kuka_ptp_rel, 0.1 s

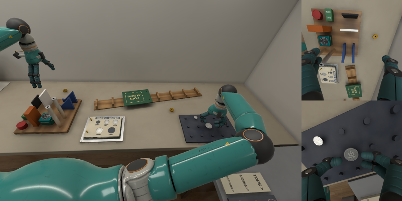R joints 78 114 -64 79 -69 80 -84, 419 -635 41, -1 -2 -100, -30 -95 2, 40, tips 0 -29 129, 12 28 131, -12 28 131. L joints 141 64 -92 63 -68 103 30, 608 261 219, 0 0 -100, 100 0 0, 126, tips 0 83 140, 12 -82 142, -12 -82 142. Torso joints 350. Base. Camera -32 -229 651, 72 -9 -68, -6 -100 6

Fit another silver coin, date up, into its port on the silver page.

R: PTP_REL {A1 -0.15, A2 -0.11, A3 -0.12, A4 0.07, A5 0.01, A6 -0.31, A7 0.07}
R: GRIP(39.9)
L: GRIP(125.8)
